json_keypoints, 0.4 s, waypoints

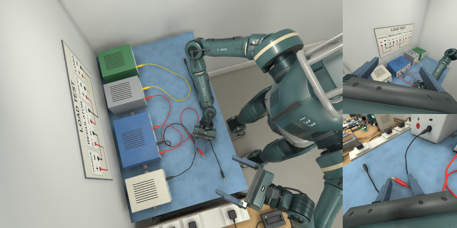R 410 -50 28, 50 65 -57, 79 -61 1, 43. L 426 100 495, 58 -75 -30, -81 -56 -18, 110. Base. Camera 560 69 1291, -7 -27 -96, -90 43 -5
{"right": {"points": [349.3, -127.9, 96.9, 384.6, -30.9, 28.2, 434.6, -69.2, 28.6]}, "left": {"points": [355.4, 190.4, 531.5, 372.9, 63.7, 483.6, 478.2, 136.2, 506.9]}, "base": [0.0, 0.0, 0.000]}

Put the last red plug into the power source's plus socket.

{"right": {"points": [350.4, -124.6, 84.0, 401.8, -39.8, 15.6, 420.0, -53.7, 15.7]}, "left": {"points": [355.1, 190.2, 531.6, 372.6, 63.6, 483.8, 477.9, 136.0, 507.1]}}
